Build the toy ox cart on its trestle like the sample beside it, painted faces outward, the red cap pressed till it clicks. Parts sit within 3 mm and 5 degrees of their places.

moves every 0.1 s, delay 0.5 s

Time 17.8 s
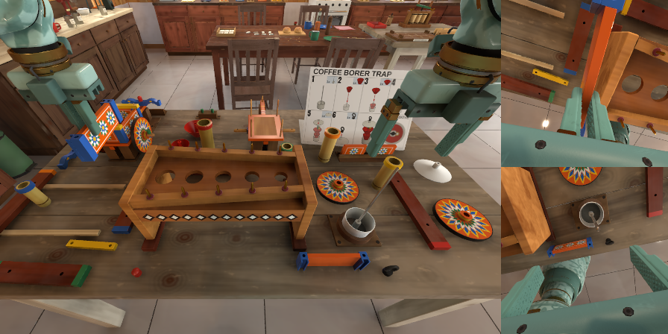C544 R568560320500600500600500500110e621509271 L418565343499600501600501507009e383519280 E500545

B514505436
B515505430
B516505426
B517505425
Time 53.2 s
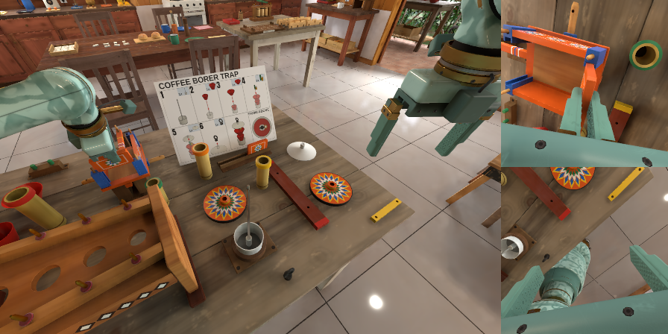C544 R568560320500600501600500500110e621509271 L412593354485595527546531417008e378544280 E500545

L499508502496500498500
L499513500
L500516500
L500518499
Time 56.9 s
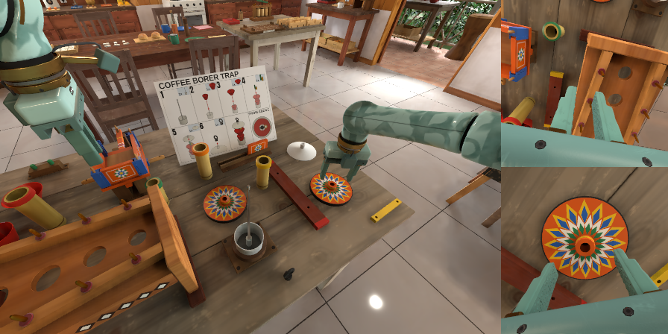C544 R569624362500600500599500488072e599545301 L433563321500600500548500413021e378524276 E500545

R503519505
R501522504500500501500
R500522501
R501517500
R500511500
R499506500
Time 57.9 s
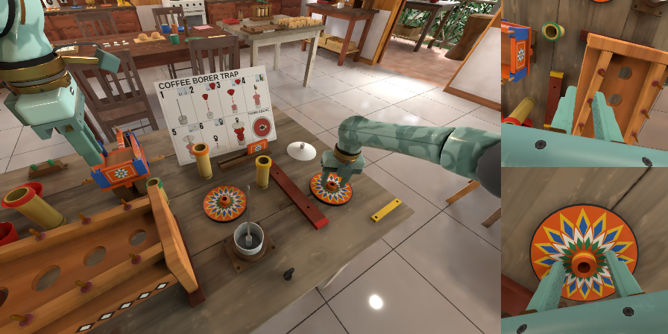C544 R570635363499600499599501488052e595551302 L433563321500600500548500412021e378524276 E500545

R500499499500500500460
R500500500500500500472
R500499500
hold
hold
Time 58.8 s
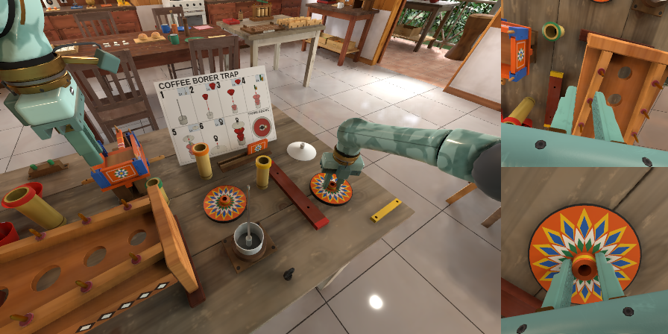C544 R570636363499600499599501488029e595552302 L433563321500600500548500412021e378524276 E500545

R499469499
R497470497
R489473491
R479476483500499499500e505478498
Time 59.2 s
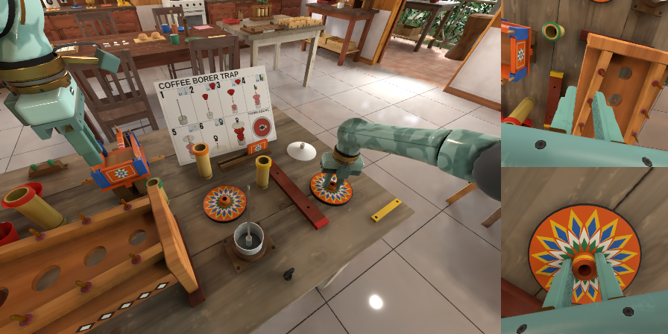C544 R570636363499600499599501488027e595552302 L433563321500600500548500412021e378524276 E500545

R470478475500497499500
R464479470500497500500
R462480469499497500500
R462480469499497500500
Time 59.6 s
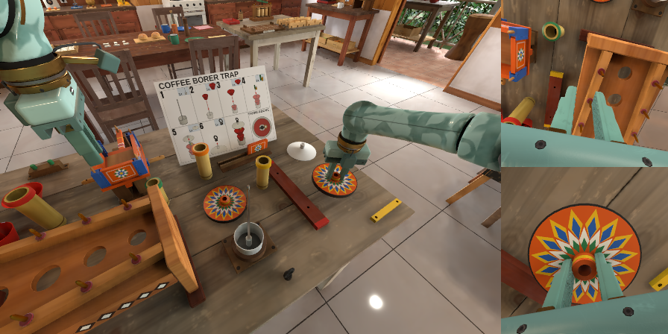C544 R568623362499600500599501488027e598546301 L433563321500600500548500412021e378524276 E500545

R462480469500497501500
R462480469500497501500
R462481469499497500500
R463481470
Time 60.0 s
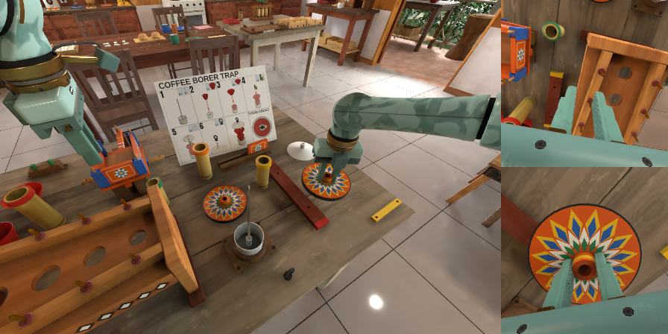C544 R553612350500600500600500492027e599534300 L433562321500600500548500412021e378524276 E500545

R469484474500498500500
R476487480
R487493489
hold
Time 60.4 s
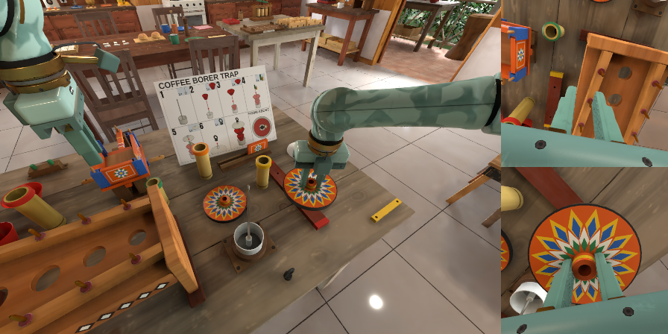C544 R538605338500600501600500496027e597529300 L433562321500600500548500412021e378524276 E500545

hold
R500499500500499500500
hold
hold
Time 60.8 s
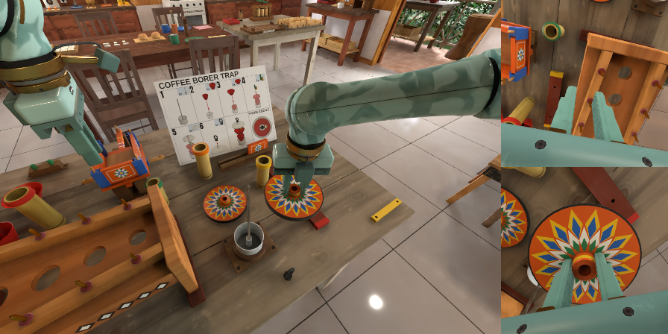C544 R526598328501600501600499499027e590522302 L433562321500600500548500412021e378524276 E500545

B500500499
B503496493
B508489481
B512483469
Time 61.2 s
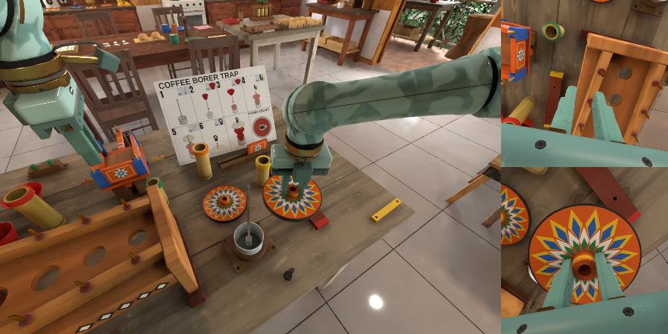C544 R526598328500600500600500500027e589522302 L433562321500600500548500412021e378524276 E500545

B516477459
B518473453
B519473452
B518474454
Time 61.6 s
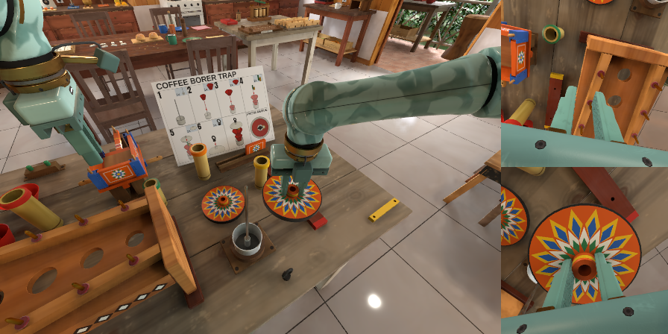C544 R526598328501600501600499500027e589522303 L433563321501600500548500413021e378524275 E500545

B516477459
B512483468
B507490481
hold
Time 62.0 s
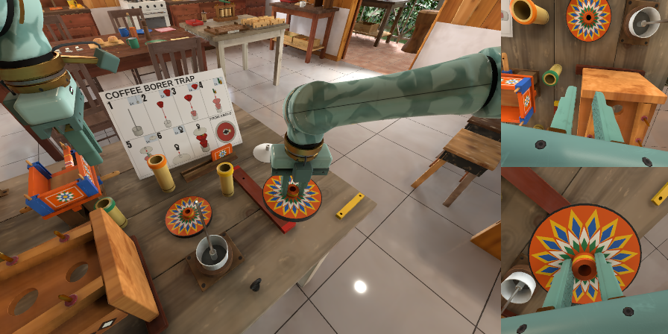C545 R526598328500600500600500500027e586522303 L433563321500600500548499412021e375524272 E500545

hold
hold
hold
hold
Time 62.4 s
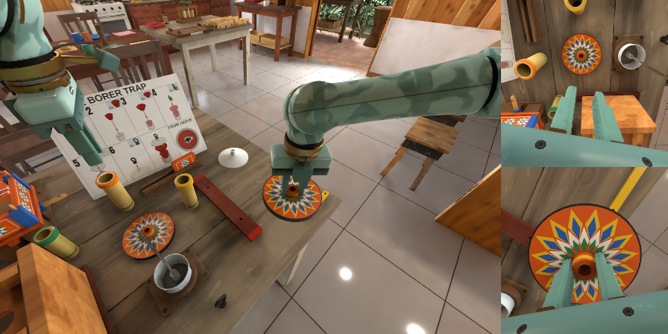C545 R525598328500600500600500500027e587522302 L433562321500600499548499412021e376524274 E500545

hold
hold
R492499499500500508500 L513504501497493495520
R484499499500500516500 L528508503495485491500
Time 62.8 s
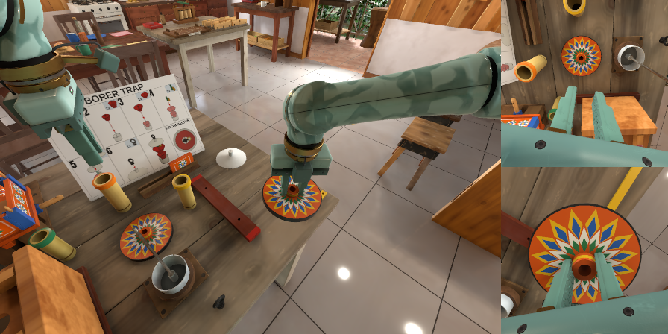C544 R526598328501600500600499500027e590522302 L433563321501600500548500412021e378524276 E500545

R478499499500500522500 L538511506493479488500
R474498499500500526500 L543512507492476485500
R473497499500500528500 L545512506491475484500
R473496499500499528500 L546512507491475484500
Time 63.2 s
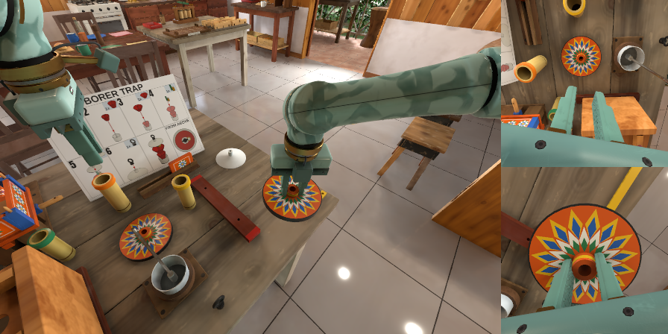C544 R524598328496600500600504500027e591523302 L435563321504600498552496415041e379524277 E500545

R473495499500499528500 L546512508492475484500
R474495499500500526500 L545511508492474484500
R479495499500500522500 L545511508492474483500
R485496499500500517500 L543510509492476484500
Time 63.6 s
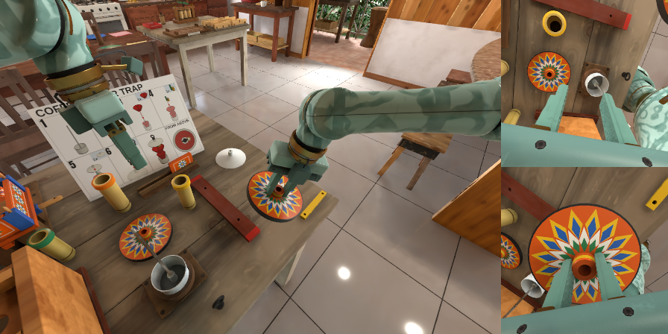C544 R515598328465594500594535499027e598531300 L451568324522597491572477435041e382526282 E500545

R491497499500501510500 L537508508493480486500
L528506506495484489500
L515503502497491494500
hold
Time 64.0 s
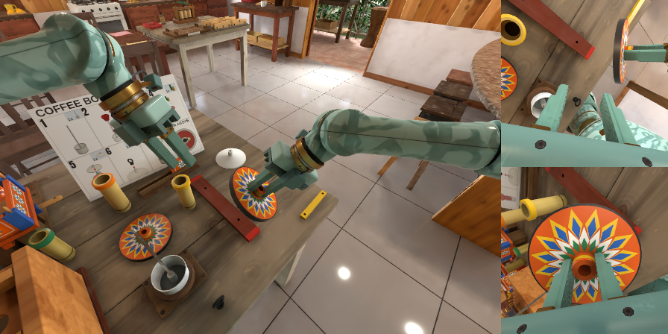C544 R504596328432573500573568500027e605546297 L471573327547588492583452471041e386532288 E500545

hold
L500500500
L501501500501499500492
L504507501501500499500
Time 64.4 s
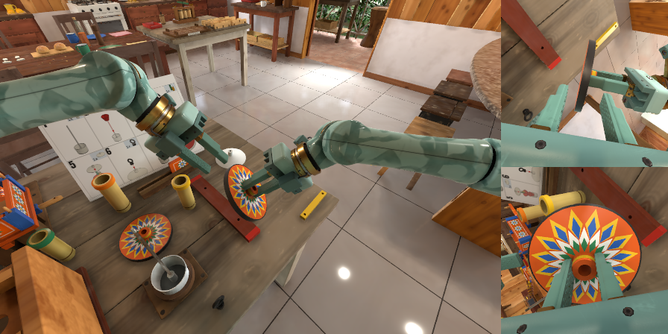C544 R500595328423564501564577499027e606552295 L485577331564577499577436498041e389538291 E500545

L508514501
L509515501500500499500
L509512501
L508510500
L508508499
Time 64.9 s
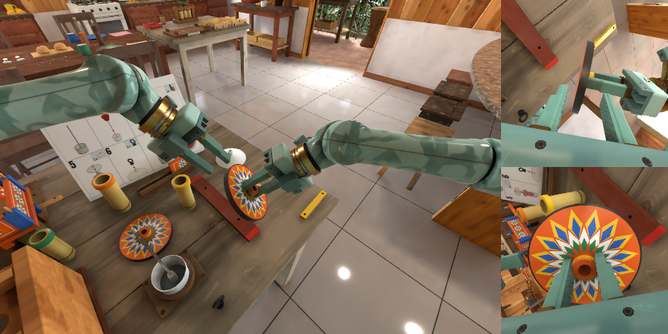C544 R500595328424564501564576499027e606552295 L486577331564577500577436500036e389539291 E500545

L505505499
hold
hold
L500499500500500500466
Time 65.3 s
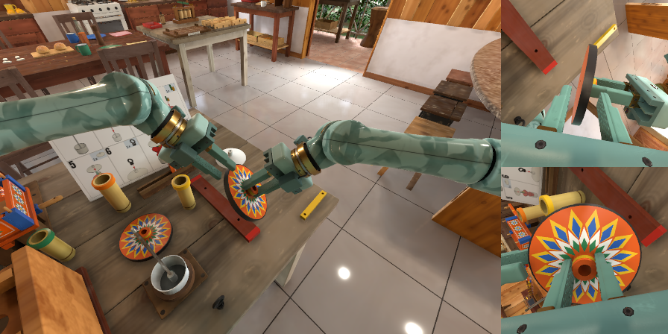C545 R500595328424564501564576499027e606552295 L489583331565576499576435499033e392542293 E500545

hold
hold
hold
hold
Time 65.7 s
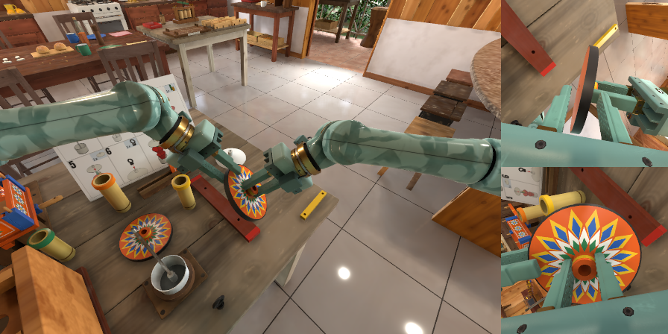C544 R500595328424564501564576499027e606552295 L491586331565576500576435499033e393544294 E500545

hold
R500500499500500500517
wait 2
L500499499
R507494500
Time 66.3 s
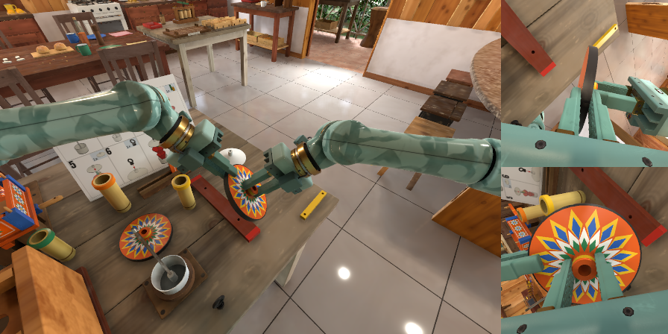C544 R500595328424564501564577499027e606552295 L492586332565576500576435499011e393544295 E500545

R519484500
R530478498500499498500
R539477496500499494500
R545478496500500489500 L500491499
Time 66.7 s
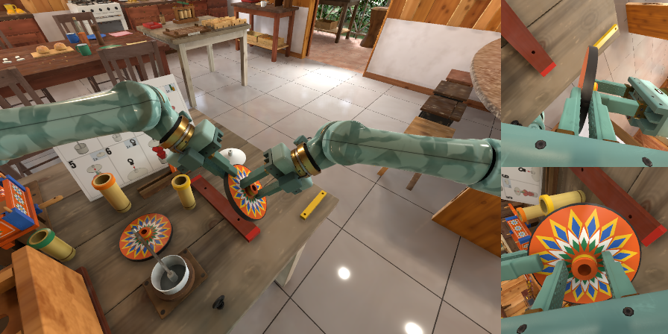C544 R500595328423564501564577499044e606552295 L492586332565576500576435499011e393544295 E500545

R550481495500500484500 L499476499500499501500
R554483494500500481500 L498462500499498502500
R555483494499500481500e514472481 L495453500498497503500e501469499
R555482494499500481500 L484455502497496505500e497468494
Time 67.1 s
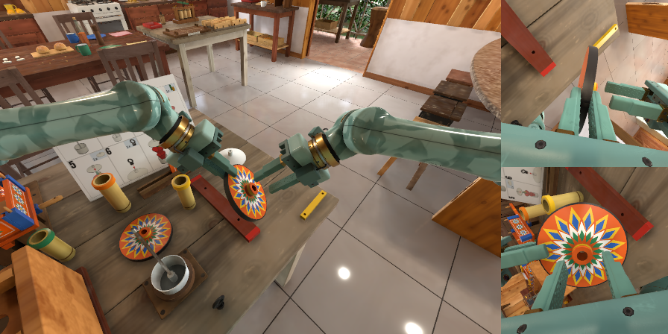C544 R510588327425566500566575500044e612549291 L491586332565576500576435499011e393544294 E500545

R555481494500500481500 L468467504497494506500e489475487
R554481494500500480500 L455480505497492507500
R554481494499500480500 L448492506497491508500
R555481494499500480500 L446499507497491508500
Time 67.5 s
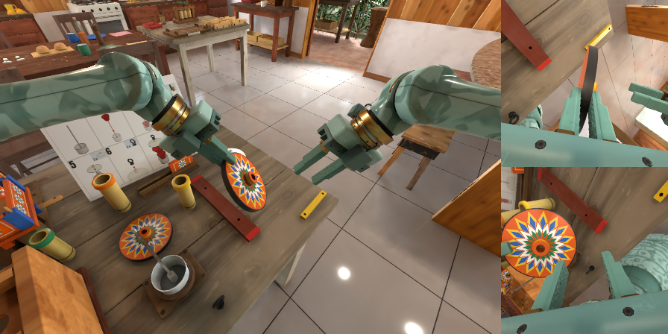C544 R533580325443582501582557500044e621539283 L491574332564577500577436502011e393538295 E500545

R556481494499500480500 L445502507496492508500
R551482495500500482500 L445502507496492508500
R542485496500500485500 L445501507497491508500
R528490497499500490500 L445502506497491508500
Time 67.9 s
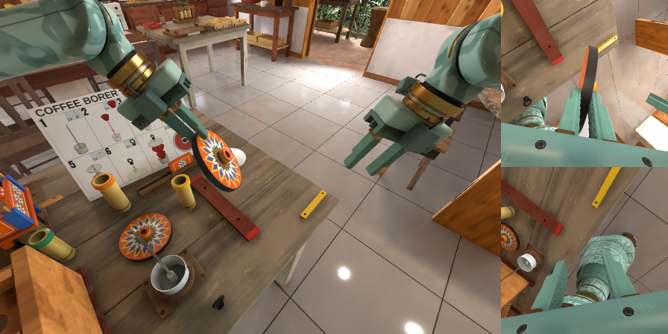C544 R557572323467595501595533499044e626529274 L475561334555583503582445512011e389527289 E500545

R513495499499500495500 L444502506497491508500
R503498500500500498500 L444502506497492508500
L444501507497492508500
L444501506497491509500
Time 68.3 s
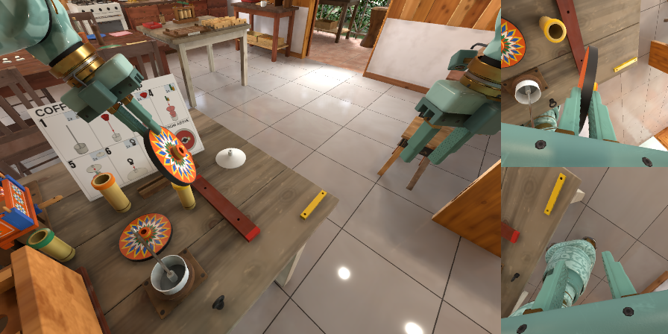C544 R579564320493600501600507500044e629524267 L452561337545589505586455526011e381526281 E500545

L445501506497491509500
L445501506497491508500e499495497
L444502506496491508500
L444501505497492509500
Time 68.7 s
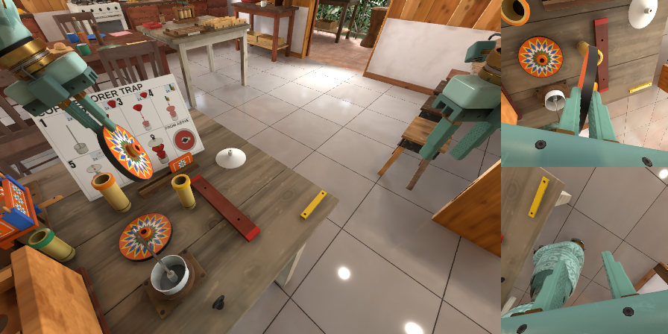C544 R584562320499600500600501500044e629522265 L427561340534594506586467538011e376526274 E500545

L444501505497492509500
L445502506497491508500
L445503506497491509500
L453514504497492509500
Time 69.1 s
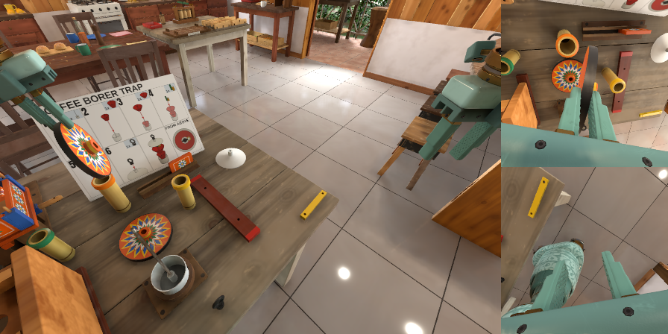C544 R584562320499600500600501500044e629522266 L403562343522597505583479551011e375525271 E500545

L468532502498494507500
L482544501499496505500
L492548500500497503500
L498547500
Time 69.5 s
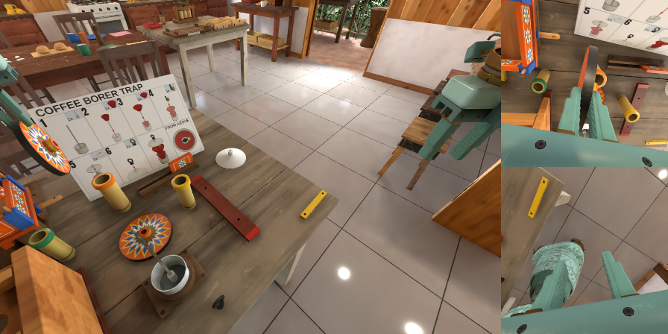C544 R584562320500600500600500500044e629522266 L379562346510599502578491562011e376524273 E500545

L500544499
L500540499
L500535499e500509502
L500525499e500507501
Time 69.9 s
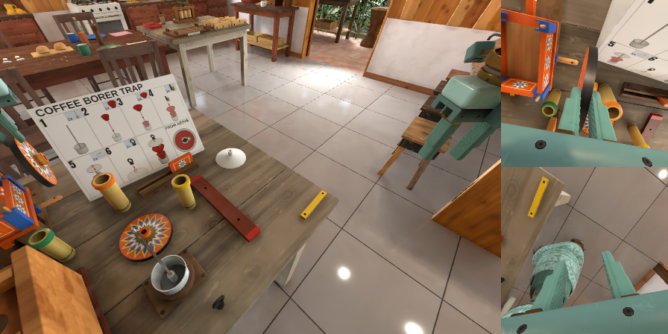C544 R584562320500600500600500500044e629522266 L367577347501600500572499569011e377528276 E500545

L500510499500500501500e500503501
hold
hold
hold
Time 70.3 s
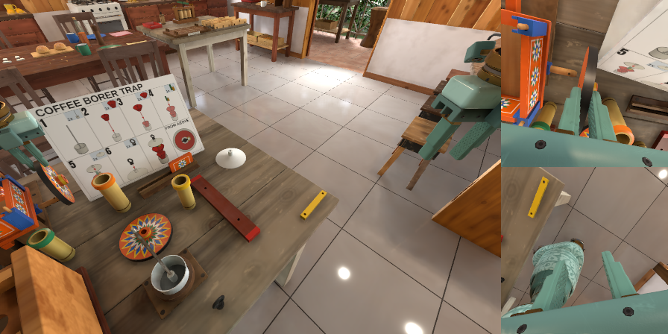C544 R584562320500600500600500499044e629522266 L367596347501600500572499570011e375537275 E500545

L499507500
L497513500500500499500
L496513499
L496510498
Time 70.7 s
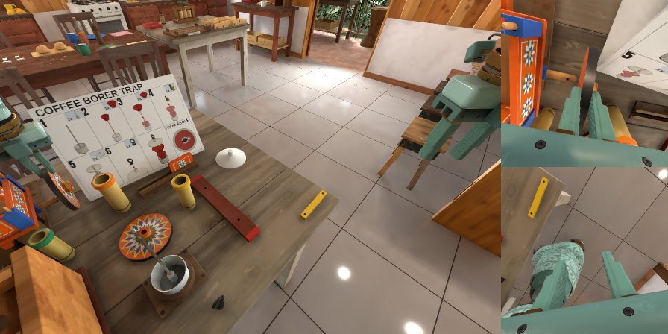C544 R584562320499600500600501500044e629522265 L367600347500600500572500570011e375538275 E500545

L496505496501499500500
L495500495
L495499494500500500500
L495499494
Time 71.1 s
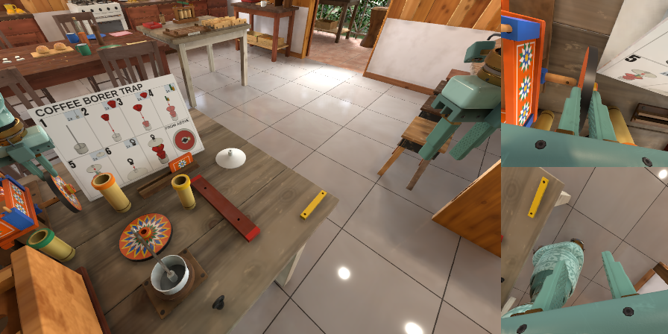C545 R584562320500600500600500500044e629522265 L366604347501600500572499570011e375539276 E500545

hold
hold
hold
L498499497
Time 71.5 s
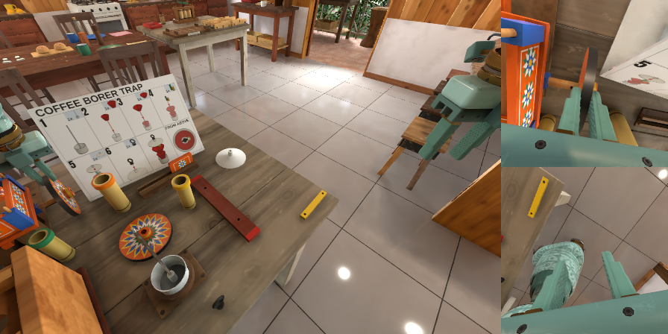C544 R584562320500600500600500500044e629522266 L364606346501600501571499570011e375541274 E500545

L496500494
L495500493
L495499494
L494499493
L492499491
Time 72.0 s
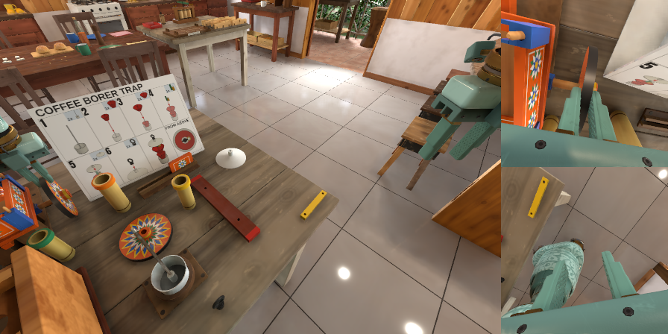C545 R584562320500600500600500499044e629522265 L363607345500600501571499570011e374541273 E500545

L491499490
L492499491
L493499492
L495499494499500500500
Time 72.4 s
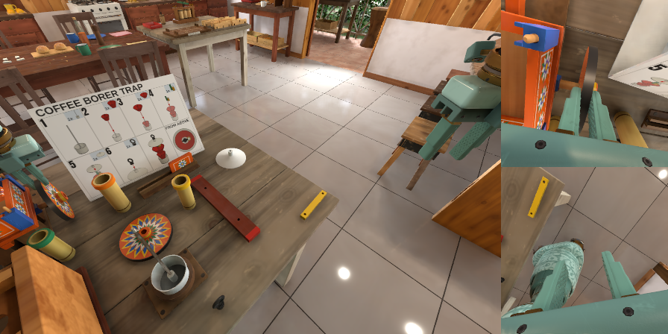C544 R584562320500600500600500500044e629522266 L361607343501600501571499570011e373541271 E500545

L498499496
hold
hold
L500499499500500500510
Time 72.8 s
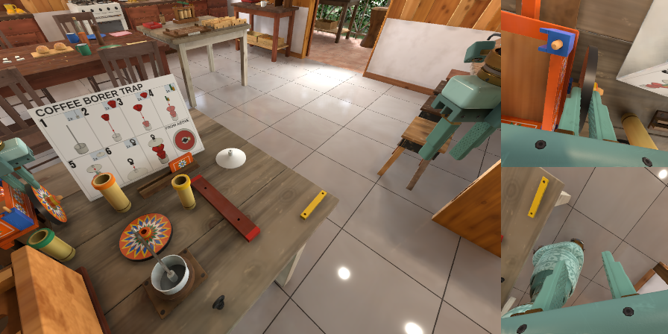C544 R584562320500600500600500500044e629522266 L357607339501600501571499570011e371541268 E500545

L500499499500500500505
hold
hold
hold
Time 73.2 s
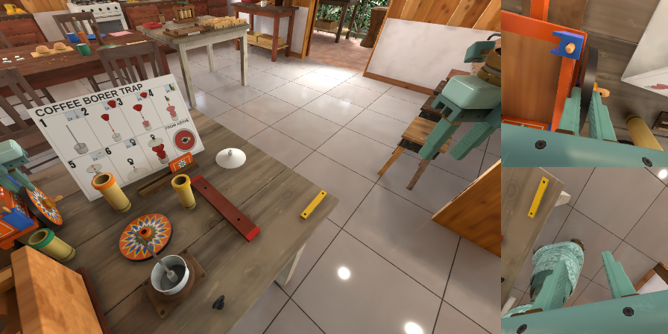C545 R584562320500600500600500500044e629522265 L356607338500600501571499570011e370541267 E500545

hold
hold
hold
L500497500
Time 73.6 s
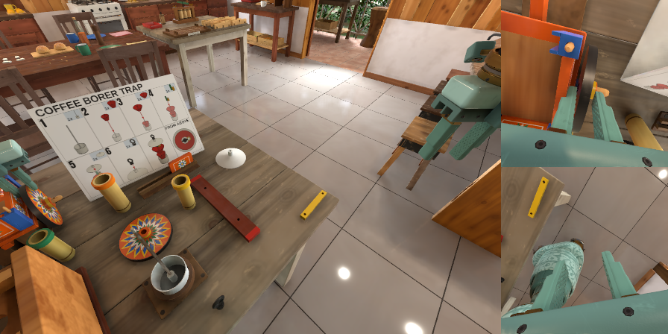C544 R584562320500600500600500500044e629522266 L356607338500600501571499570021e370541266 E500545

L500485500
L502472499
L508467497
L516469496
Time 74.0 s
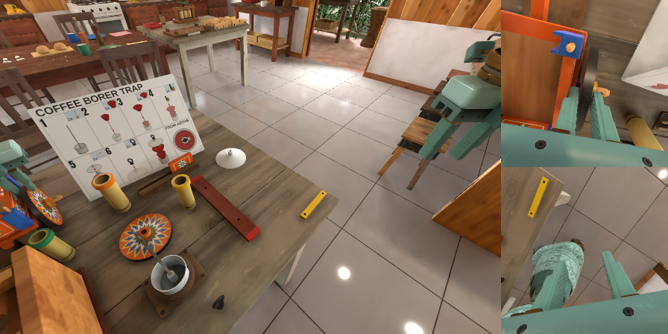C544 R584562320500600500600500500044e629522266 L355607338500600501571499570016e370541267 E500545

L531481493500499500500
L544495491
L549501489499499499500
L549502489499499499500e498496495
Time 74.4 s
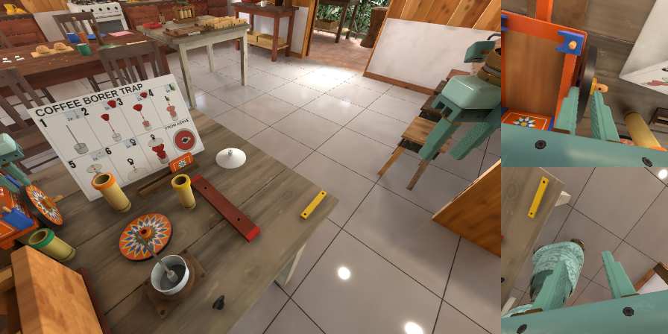C544 R584562320500600500600500499044e629522265 L356600337500600501571499570016e370539266 E500545

L550502489500499499500
L550501489500498499500
L550501489
L550502489499499500500
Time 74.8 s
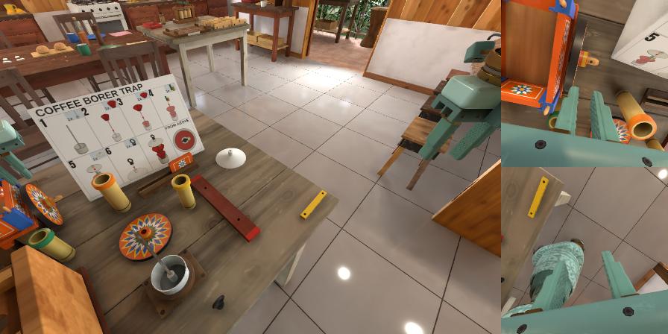C544 R584562320500600500600500500044e629522266 L369592335500600501571499571016e368537261 E500545

L550502489
L550502489500499499500
L550505489
L547510490499499499540
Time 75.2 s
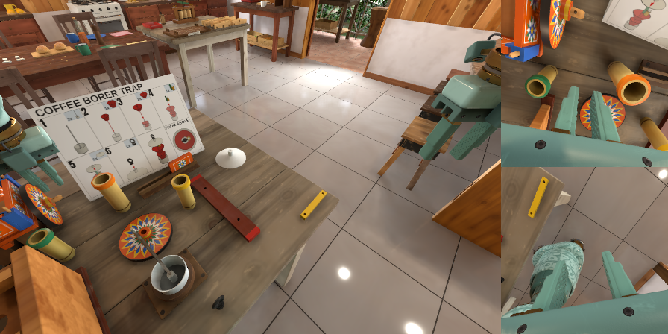C544 R584562320500600500600500500044e629522266 L390593330500600501569499572016e367536260 E500545

L535524492499499499540
L522538495500499499535
L510546497e506515511
L503547498
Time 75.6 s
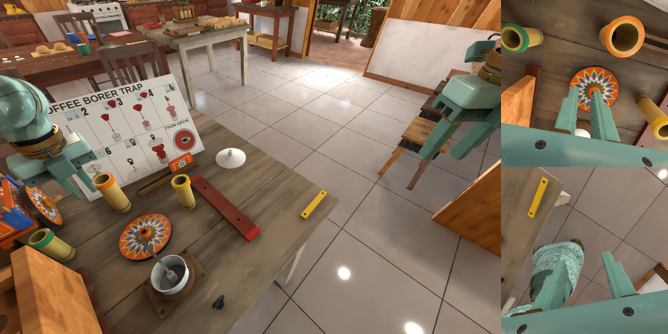C544 R584562320500600500600500500044e629522266 L412593325500600500568500573016e370534265 E500545

L500541499
L500532500
L500517500500500500500
L499505499
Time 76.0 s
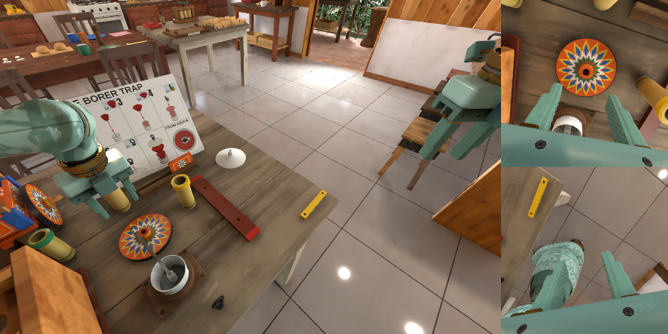C544 R584562320500600500600500500044e629522266 L427604321500600500567500575058e374536273 E500545

hold
hold
L500509501501500500480
L500519502
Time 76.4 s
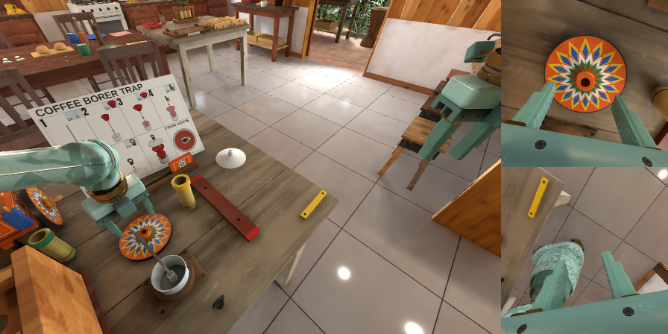C544 R584562320500600500600500500044e629522266 L428621321501600500567500575072e376543277 E500545

L500522501
L500520500
L500516499
L500512499
